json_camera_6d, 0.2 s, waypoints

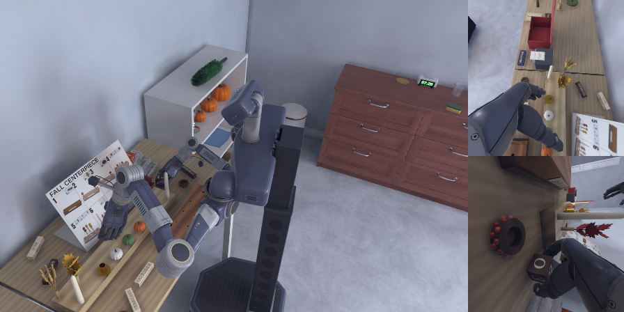R -362 115 1937, -74 46 49, -14 61 -78, 62, tips 15 9 125, 24 86 125, 7 86 125, -10 40 65, -21 40 58. L -452 223 1343, -50 28 82, 5 -94 35, 96, tips 15 12 123, 21 -106 124, 4 -106 125, -13 -107 122, -28 -104 102. Base. Camera 1355, 6 -78 -63
{"right": {"position": [-0.362, 0.115, 1.937], "rotation": [0.658, 0.644, 0.391, -0.136, 0.612, -0.779], "gripper": 0.062, "thumb": [0.015, 0.009, 0.125], "index": [0.024, 0.086, 0.125], "middle": [0.007, 0.086, 0.125], "ring": [-0.010, 0.040, 0.065], "little": [-0.021, 0.040, 0.058]}, "left": {"position": [-0.452, 0.223, 1.343], "rotation": [-0.867, -0.216, -0.449, 0.053, -0.936, 0.349], "gripper": 0.096, "thumb": [0.015, 0.012, 0.123], "index": [0.021, -0.106, 0.124], "middle": [0.004, -0.106, 0.125], "ring": [-0.013, -0.107, 0.122], "little": [-0.028, -0.104, 0.102]}, "base": [0.000, 0.000, 0.000]}

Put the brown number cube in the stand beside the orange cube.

{"right": {"position": [-0.362, 0.118, 1.939], "rotation": [0.657, 0.644, 0.391, -0.137, 0.613, -0.778], "gripper": 0.057, "thumb": [0.015, 0.015, 0.125], "index": [0.024, 0.082, 0.125], "middle": [0.007, 0.081, 0.125], "ring": [-0.010, 0.041, 0.065], "little": [-0.021, 0.039, 0.058]}, "left": {"position": [-0.452, 0.223, 1.343], "rotation": [-0.867, -0.216, -0.449, 0.053, -0.936, 0.348], "gripper": 0.096, "thumb": [0.015, 0.012, 0.123], "index": [0.021, -0.106, 0.124], "middle": [0.004, -0.106, 0.125], "ring": [-0.013, -0.107, 0.122], "little": [-0.028, -0.104, 0.102]}, "base": [0.000, 0.000, 0.000]}
